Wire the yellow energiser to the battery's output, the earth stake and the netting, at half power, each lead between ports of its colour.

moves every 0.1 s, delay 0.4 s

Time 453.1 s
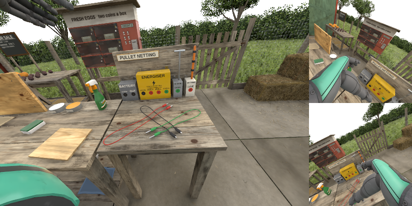C533 R549488290430546554558492581096t515488623i521606624m504606625r487607622l472604602e613536219 L439480343550552569580503440096t515512623i521394624m504394625r487393622l472396602e379518273 E527523

hold
B502498502
B507493509
B514485518
B521477526
B528471533
B534467540
B538463545
B540460549
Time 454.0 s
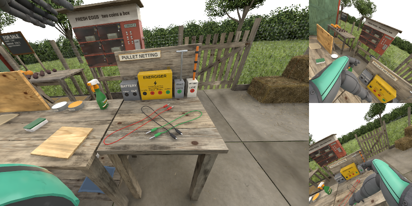C533 R549488290430547554558492581096t515488623i521606624m504606625r487607622l472604602e615536219 L439480343550552569580503440096t515512623i521394624m504394625r487393622l472396602e380518274 E527523

B542458551
B543457552
B543458551
R500500501 B540460548
B536464543
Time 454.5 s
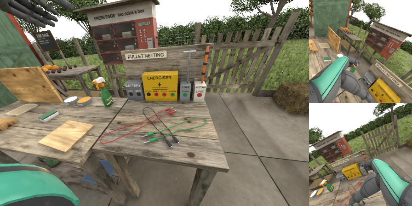C533 R549488290430546554558492581096t515488623i521606624m504606625r487607622l472604602e614536219 L439480343550552569580503440096t515512623i521394624m504394625r487393622l472396602e379518274 E527523

B532468538
B526474532
B519480524
B512487516
B506494507
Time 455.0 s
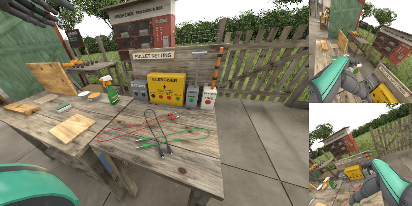C533 R549488290430546554558493581096t515488623i521606624m504606625r487607622l472604602e613536219 L439480343550552569580503440096t515512623i521394624m504394625r487393622l472396602e379518273 E527523

hold
hold
hold
hold
hold
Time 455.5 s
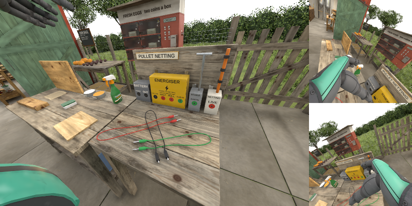C533 R549488290430546554558493581096t515488623i521606624m504606625r487607622l472604602e613536219 L439480343550552569580503440096t515512623i521394624m504394625r487393622l472396602e379518273 E527523

hold
hold
hold
hold
Li498500500m500512501r500507501l500501500
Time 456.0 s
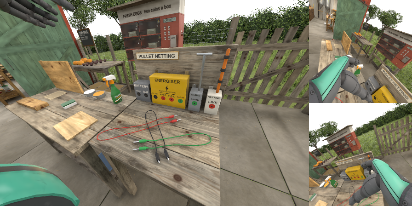C533 R549488290430546554558493581096t515488623i521606624m504606625r487607622l472604602e613536219 L439480343550552569580503440096t515512623i521394624m504394625r487393622l472396602e379518273 E527523

Li496500500m500543488r500533498l502518507
Li495500500m501558464r502561474l505549500
Lm502543455r502554453l507562474
Li498500500m502519466r504529453l505542454
Lm501504486r502506473
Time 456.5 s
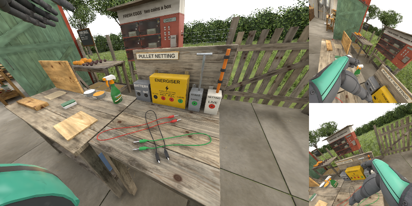C533 R549488290430546554558493581096t515488623i521606624m504606625r487607622l472604602e613536219 L439480343550552569580503440093t515512623i519394624m504412624r487406623l472401605e379518273 E527523

Lm500502493r500501491l501500481
Lm500500495r500500494l501499493
R503503500t500505501i500495501m500495500r500495500l500497502 L502503499500501500500t500495501i500505501m500500497
R508510501499499499500t500510501i500490501m500489500r500489500l500492504 L507511499499502501500t500490501i500510501
R514517503497499497500t500511501i500488501m500488500r500488500l500491504 L514519499498504502500t500488501i500512501
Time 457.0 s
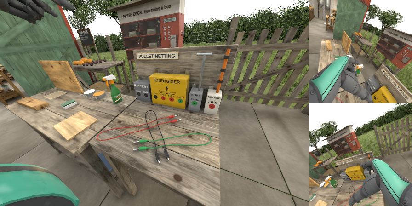C533 R549488290430546554558493581096t515488623i521606624m504606625r487607622l472604602e613536219 L439480343550552569580503440071t515512623i515395624m506456578r490460570l478461563e379518273 E527523

R520523504496498496500t500513500i500488500m500488500r500488500l501492504 L519526499497505502500t500487500i500513500
R524528504496498495500t500512500i500489500m500488500r500488500l501494503 L523532500496506502500t500488500i500513500
R527533505496497495500t500512500i500489500m500488500r500488500l500490502 L527538501496507503500t500487500i500513500
R530536505495497495500t500513500i500489500m500488500r500488500l500489502 L529541502496508503500t500486500i500513500
R531537506495498495500t500511500i500489500m500488500r500488500l500489500 L530542504497508503500t500488500i500512500
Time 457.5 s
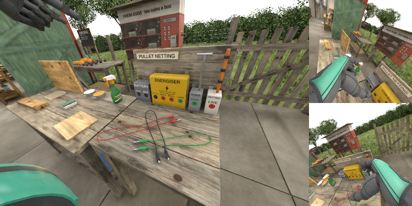C533 R555495291431551551556494582076t515501624i521592626m504593625r488593622l472595607e615541214 L444488342552555565577503436051t515499624i515409625m506456575r490460566l479460560e380522278 E527523

R530537506496498495500t500510500i500488500m500488500r500488500l500489500 L530542507497507503500t500490500i500512500
R530537505496497495500t500509500i500488500m500488500r500489500l500489500 L529542509496507503500t500492500i500506500
R530537505496497495500t500509500i500494500m500495500r500495500l500490500 L529541509496507503500t500492500i500504500
R530537505496498495500t500503500i500496500m500496500r500496500l500496500 L530541511497507503500t500497500i499503500
R530537505496498495500t500504500l500497500 L529540513497507503500t500497500
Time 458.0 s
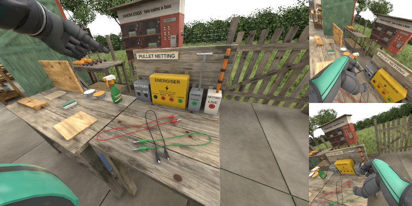C533 R569513293433560544552496585043t515518624i521576626m504575625r488575622l473580609e616549203 L458508343557561555568503427024t515481624i516427625m506456575r490460566l479460560e384534288 E527523

R530536505496497494500t500505499i500495499m500497499 L528540514497507503500t501492498i501508498m500500499l500500499
R528535505496497494500t500501500i500499500m500499500 L529539516497507503500t500499500i500501500m500500499l500501500
R525532506496498495500t500501500 L529540518497507504500t500494499i501506499
R520526505496498495500t500499500 L529539519498507504500t499503501i499497501m500500501
R514517502497498496500i500501500 L528539519498507503500m500500501
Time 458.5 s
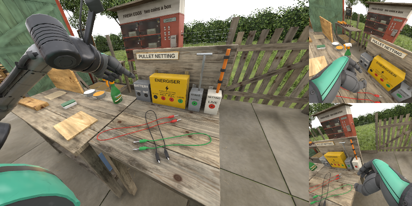C533 R587535295437570535546498589022t515528624i521565626m504566625r488566622l472569609e614556190 L476533349560568543557502418011t515472624i515435625m506456574r490460566l479460559e388542293 E527523

R508510501498499497500 L527539519498507503500
L526540519498507503500t500501500e517519508
L525541520498507504500e517517507
L524541520498507504500e517518506
L523543518498506503500e517518505
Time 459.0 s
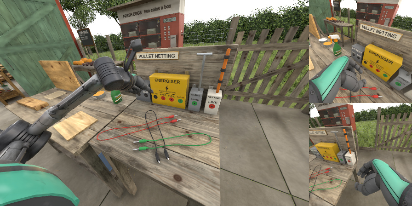C533 R597547296442576528543500590022t515528624i521565626m504566625r488566622l472568609e613558189 L491555358560574531545501411011t515472624i515435625m506456574r490460566l479461560e399556302 E527523

L521545516498506503500
L518543514499507504500
L514540510499507504500
L510533507499506503500
L506522504499504503500
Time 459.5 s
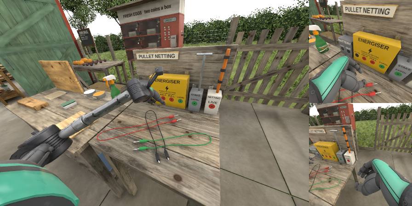C533 R597548296442577528543500590022t515528624i521566626m504566625r488566622l472568609e613558189 L505578366558579520533500406011t515472624i515435625m506456575r490460566l479461560e408566304 E527523

L504511502500503502500
L501504501
hold
hold
hold
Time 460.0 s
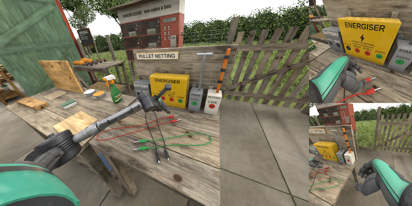C533 R597548296442577528543500590022t515528624i521566626m504566625r488566622l472568609e613558189 L510594369554583513523500403011t515472624i515435625m506456575r490460566l479461560e413571304 E527523

hold
L503507500
L506515500499500500500
L507520500
L504520501
L502517500e501503498
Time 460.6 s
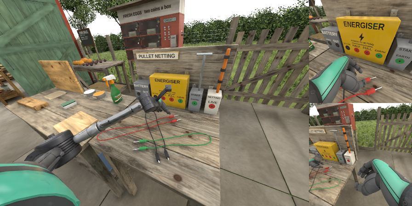C533 R597548296442577528543500590022t515528624i521566626m504566625r488566622l472568609e613558189 L510594369554583513523501403011t515472624i515435625m506456575r490460566l479461560e412571304 E527523

L500511500
L500505500
L500502500
hold
hold
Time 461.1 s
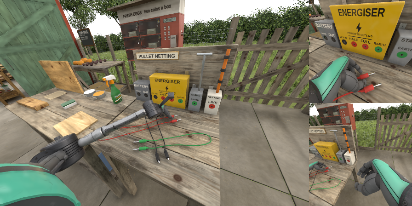C533 R597548296442577528543500590022t515528624i521566626m504566625r488566622l472568609e613558189 L513604369554583512523500403011t515472624i515435625m506456575r490460566l479461560e415574303 E527523

hold
hold
L500501500
L500502500
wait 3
L500501499
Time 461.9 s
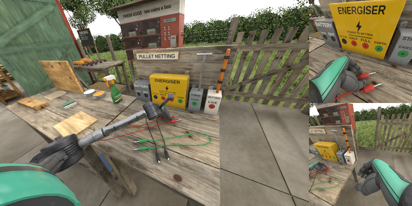C533 R597548296442577528543500590022t515528624i521566626m504566625r488566622l472568609e613558189 L513605369554583512523500403011t515472624i515435625m506456575r490460566l479461560e415575303 E527523

L500503500
L500502500
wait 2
L500502500
L500503500
Lt499500500
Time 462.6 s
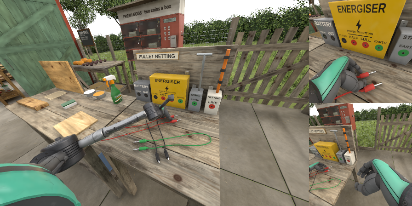C533 R597548296442577528543500590022t515528624i521566626m504566625r488566622l472568609e613558189 L513606369554583512523500403011t516472624i515435625m506456575r490460566l479461560e415575303 E527523

L500504500
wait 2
Lt499496500i500505500
hold
Lt499495500i500506500
Lt499495500i500507500
Li501507500
L501504499499500500500t499495500i501509499
Lt500497499i501508498
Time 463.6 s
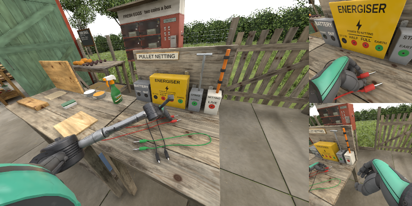C533 R597548296442577528543500590022t515528624i521566626m504566625r488566622l472568609e614558190 L513606370555583513523500403007t516469624i515437626m506456575r490460566l479461560e415575303 E527523

Lt501491497i502513496m500500498r500499498l500499499
Lt501485494i503519493m500500497r500500497l501500497
Lt501482493i503520492m500500497r500500497l501500497
Lt501482494i503520492m500500497r500500497l501500497
Lm500500497r500500497
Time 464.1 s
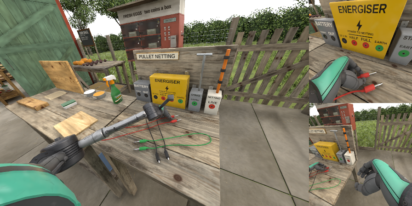C533 R597548296442577528543500590022t515528624i521566626m504566625r488566622l472568609e614558190 L513606370555583513523500403002t516466625i516440627m506456574r490460566l479461560e415575303 E527523

R500500500 Lm500500497r500500497l500500498
hold
Lm500500497r500499497l500500498
L500501499
L500495499m500500497r500499498l500499498
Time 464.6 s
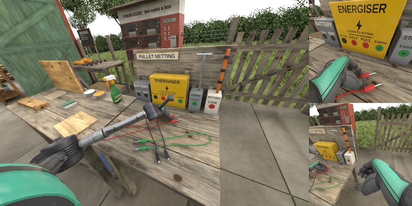C533 R597548296442577528543500590022t515528624i521566626m504566625r488566622l472568609e614558189 L513606370555583513523500403001t516465624i516442626m506456569r490460560l479461555e415575303 E527523

L500487500500498500500
L499478501500494499500t502485495i503516494m500500497r499499498
L497473501500489499500t502490497i502511496l500499499
L494471503501484499500i501509497m500499498r499499499
L490472505501481499500i501510497r500498500l500499499e512497509
L485474508500481499500t501488496i501512496e510495508
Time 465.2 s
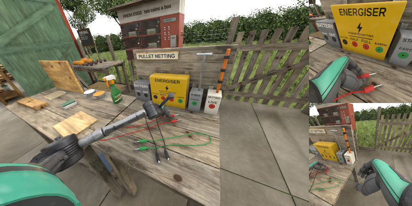C533 R597548296442577528543500590022t515528624i521566626m504566625r488566622l472568609e613558189 L512601370554583515527499404001t515466624i516442626m506456565r490459557l479460552e415574304 E527523

L480481511500481499500t502486496i502514495r500499500e507496506
L476488512501480499500t502484495i503516494
L475498513501480499500t502490497i502511497r500500499
L476505516501481499500t502488496i502512496
L483511518501481499500t502490497i501511497
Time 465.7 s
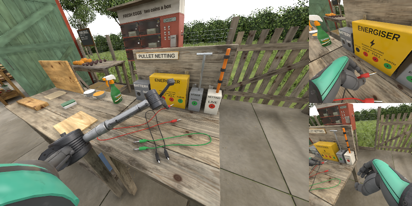C533 R597548296442577528543500590022t515528624i521566626m504566625r488566622l472568609e613558189 L505588374548581532556499417002t515466624i516442626m506455563r490457556l478459551e420573307 E527523

L493513518501480499500i501510497
L501511516501482500500t501489497i501512496
L505508512501487500500t501490497i501511496
L505503508501492500500i501510497
L502501503501496500500
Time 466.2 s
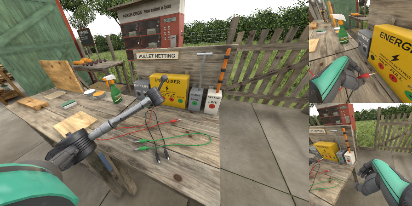C533 R597547296442577528543500590022t515528624i521566626m504566625r488566622l472568609e614558189 L495590383535580549582499443002t516466624i516441627m506455563r490457556l478459551e426575308 E527523

Lm500500501r500500501
hold
hold
L504500505496500502500
L507500510493500503500
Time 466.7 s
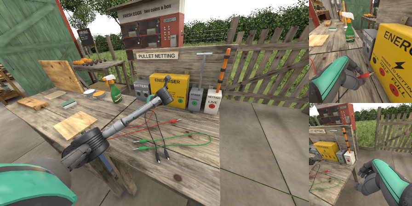C533 R597547296442577528543500590022t515528624i521566626m504566625r488566622l472568609e613558189 L496593387528579555589500455002t516466624i516441626m506455563r490457556l478459551e434576309 E527523

L508499511495500502500e515491507
L506499509e509493505
L504499507
L503499506
L503499506
L503500506
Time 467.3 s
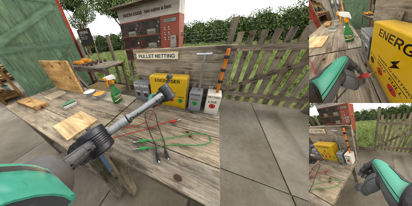C533 R597548296442577528543500590022t515528624i521566626m504566625r488566622l472568609e613558189 L499593391525583549589500455002t516466624i516441626m506455564r490457557l478459551e440573312 E527523

hold
L500499501
hold
L500499500
Lt502488497i502512496l501500501
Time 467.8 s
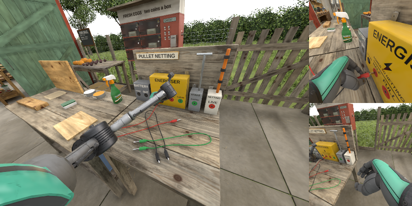C533 R597548296442577528543500590022t515528624i521566626m504566625r488566622l472568609e613558189 L501593394525583549589500455002t516466624i516441626m506455564r490457557l478459551e443572313 E527523

L501500501t502483494i503518493
L502501503t502480493i503520492
L504500506r500500499
L505499508m500500499l500500499
L504500506t504477491i505523490
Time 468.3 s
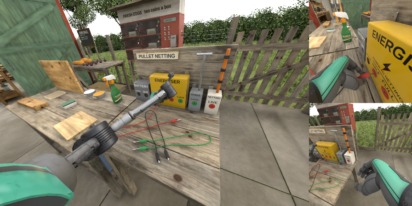C533 R597548296442577528543500590022t515528624i521566626m504566625r488566622l472568609e613558189 L501593394525583549589500455002t516466625i516441626m506455564r490457557l478459551e443572313 E527523

Lt504473489i505527488
L500500500t505470486i506530485
L499499499t505467483i507534482
L499500499t506464481i508537479
L499500499t505465482i508536480
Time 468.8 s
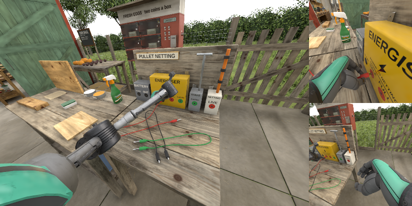C533 R597548296442577528543500590022t515528624i521566626m504566625r488566622l472568609e613558189 L502593397525583549589500455001t515465624i516442626m507455563r490457556l478459551e446571313 E527523

Lt503473488i505529486m500500499r499499499l500499500
Lt502480493i504521492l500499499
Lt502482493i503519492
Lt502480492i502522491
Lt501485495i500517494
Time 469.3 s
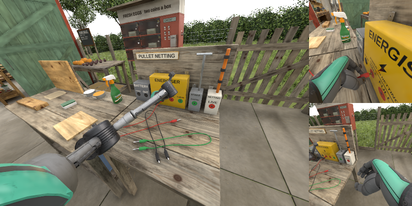C533 R597548296442577528543500590022t515528624i521566626m504566625r488566622l472568609e613558189 L502593396525583550589500455001t516464624i516442626m507455563r490457556l478459551e445571313 E527523

Lt501496499i503504499
Lt501500500i503500500
Lt501501500i502499500
Lt500502500i501498500
Lt500502500i501498500
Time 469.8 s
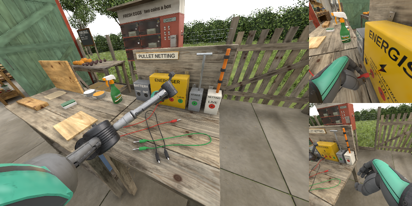C533 R597548296442577528543500590022t515528624i521566626m504566625r488566622l472568609e613558189 L502593396525583550589500455001t516465624i516442626m507455562r489456555l478458550e445571313 E527523

Lt500506499i500494499m500501503r500502502l501501502
Lt499504500i498496499m500501506r500501503l501502505
Lt499502500i497498499m500500507r501502507l500502504
Lm500500506r500501504l501502505
L500500499t499499500i498501500m500500506r500502504l500500503
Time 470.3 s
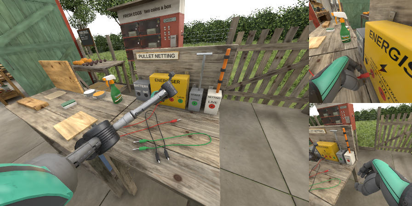C533 R597548296442577528543500590022t515528624i521566626m504566625r488566622l472568609e613558189 L502593396525583549589500455007t517469624i519437626m507455562r489457556l478458550e445571313 E527523

L498501496m500501504r500502503l500500503
L496501494500501500500m500500503r500501503l500500502
L496501493
L496501494500501500500r500500502l501500501
Lr500500502l501500501
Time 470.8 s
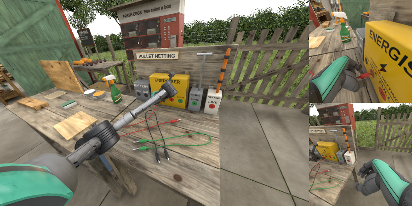C533 R597548296442577528543500590022t515528624i521566626m504566625r488566622l472568609e613558189 L502593396525583549589500455009t515471624i516435626m507456573r490460563l478460557e444572313 E527523

hold
hold
Lt500497500i500505500l500500501
L500500499t500495500i500506500
Li501507500
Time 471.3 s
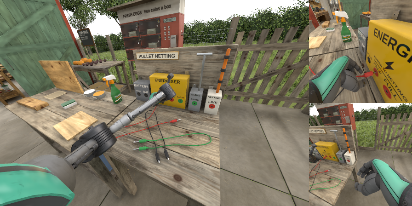C533 R597548296442577528543500590022t515528624i521566626m504566625r488566622l472568609e613558189 L500594393526583549589500454009t515470624i515436626m507456574r490460566l479461559e441573312 E527523

L500500500t500496500i501507500
Lt500496500i501507500
Lt500496500i501506499
Lt500499500i501504499
Lt500493498i501510497r500499499l500500499
Lt501487495i502516494m500500497r500500497l500500497
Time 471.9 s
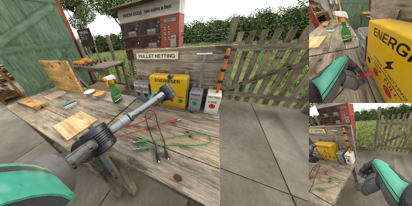C533 R597548296442577528543500590022t515528624i521566626m504566625r488566622l472568609e613558189 L500594393526583549589500454000t515465624i516445626m507456574r490460566l479461560e441573312 E527523

Lt501483494i503519492l501500497
L501500500i503519492m500500497r500500497
L503500503m500500497r500500497l501499498
L506500506m500500497r500500497l501500498
L508500508m500500497r500500497l500500498
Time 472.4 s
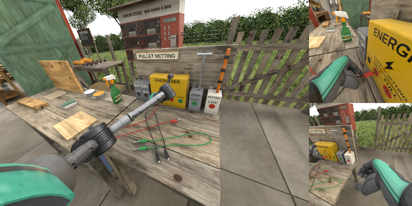C533 R597548296442577528543500590022t515528624i521566626m504566625r488566622l472568609e613558189 L500594393526583549589500454000t515464624i517447626m507456572r490460564l479460557e441573312 E527523

L510501511m500500497r500500497l500500498
L511501513
L510501511t501483494m500500497r500499497l500499498
L508501508
L508501507
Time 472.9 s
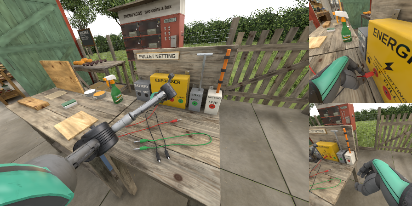C533 R597547296442577528543499590022t515528624i521566626m504566625r488566622l472568609e614558190 L502594396525583549589500455000t516464625i522448626m507456567r490460560l479460554e445572313 E527523

Lm500499498r500499499l500499499
hold
L507501505t501484494i498517493m500499499
L503501501t501491497i497510496m500501503r500500502l500500501
L499500498t500502499i495497499m500501506r500501504l500501503
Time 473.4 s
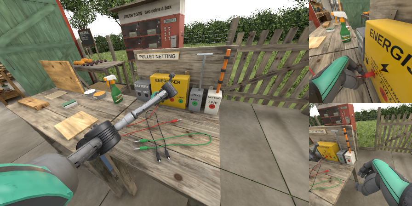C533 R597547296442577528543499590022t515528624i521566626m504566625r488566622l472568609e614558190 L502594397525584549589500455000t515464624i521448626m507455563r490459557l478459552e446572314 E527523

L498501497t500508500i496489499m500502508r500501508l500502505e491500500
L497498494t500509500i497487499m500501508e492499500
L495490490i498489499m500500503e491499500
L493484486t500502500i499496500m500500502r500500502l500500502
L492481483m499499502
L492480480500501500500
